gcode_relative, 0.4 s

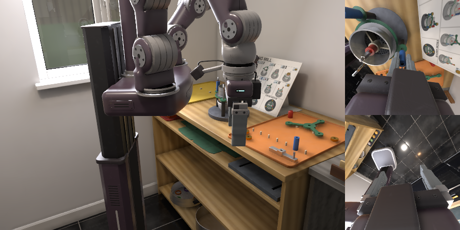R 274 -390 299, 0 0 -100, 0 -100 0, 94. L 404 492 182, 0 0 -100, 99 15 0, 19. Base. Camera 213 -992 572, -13 92 -36, 99 12 -5

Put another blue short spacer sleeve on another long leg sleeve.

T1 G91 G1 X0.2 Y0.4 Z0.1
T2 G91 G1 X0.1 Y-0.7 Z-25.2 A0.0 B0.0 C0.0 S0.2
